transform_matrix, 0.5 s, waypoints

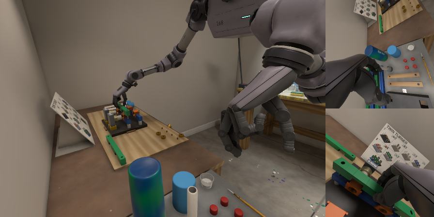R 439 -566 148, 2 -1 -100, 100 1 2, 18, tips 15 30 124, 22 63 125, 5 63 125, -12 42 56, -28 40 50. L 450 343 298, 4 38 -93, -52 80 30, 65, tips 15 -7 125, 24 -86 125, 5 -87 125, -11 -40 66, -27 -37 60. Base. Camera 727 463 466, -49 -81 -32, -85 53 -5
right matrix: -0.009 1.000 0.015 0.439 1.000 0.010 -0.006 -0.566 -0.007 0.015 -1.000 0.148; gripper: 0.018; thumb: 0.015 0.030 0.124; index: 0.022 0.063 0.125; middle: 0.005 0.063 0.125; ring: -0.012 0.042 0.056; little: -0.028 0.040 0.050
left matrix: -0.853 -0.520 0.042 0.450 -0.469 0.799 0.376 0.343 -0.229 0.301 -0.926 0.298; gripper: 0.065; thumb: 0.015 -0.007 0.125; index: 0.024 -0.086 0.125; middle: 0.005 -0.087 0.125; ring: -0.011 -0.040 0.066; little: -0.027 -0.037 0.060
base: 0.000 0.000 0.000

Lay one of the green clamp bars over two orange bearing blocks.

right matrix: -0.009 1.000 0.015 0.439 1.000 0.009 -0.007 -0.568 -0.007 0.015 -1.000 0.145; gripper: 0.003; thumb: 0.019 0.059 0.112; index: 0.021 0.047 0.119; middle: 0.005 0.048 0.119; ring: -0.012 0.043 0.056; little: -0.027 0.040 0.051
left matrix: -0.853 -0.520 0.042 0.450 -0.469 0.800 0.376 0.343 -0.229 0.301 -0.926 0.298; thumb: 0.015 -0.007 0.124; index: 0.024 -0.086 0.126; middle: 0.005 -0.088 0.125; ring: -0.011 -0.040 0.065
